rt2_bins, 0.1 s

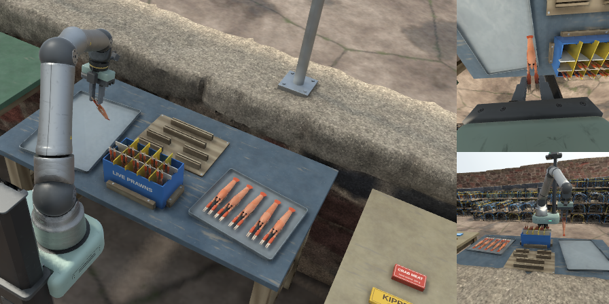R 514 233 273, -22 0 -98, 3 -100 0, 25. Base. Camera -639 -761 1401, 69 27 -67, 45 -88 11

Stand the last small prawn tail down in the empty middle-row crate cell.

0 122 113 134 127 141 127 209 128 128 128
